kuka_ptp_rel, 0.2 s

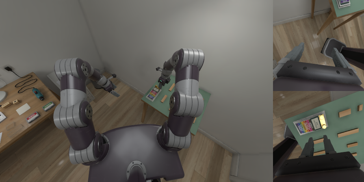R joints 14 31 18 92 0 39 129, 473 -293 131, 0 0 -100, 60 -80 0, 35. L joints 2 36 16 95 43 40 69, 481 108 112, 2 -43 -90, -96 -26 10, 94. Torso joints 726. Base. Camera 15 -10 771, 56 -7 -83, -13 -99 0

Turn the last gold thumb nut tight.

R: PTP_REL {A1 -0.01, A2 -6.10, A3 1.30, A4 6.23, A5 -0.02, A6 -1.40, A7 0.03}
L: PTP_REL {A1 -0.01, A2 0.18, A3 -0.07, A4 -0.19, A5 -0.10, A6 0.08, A7 0.13}
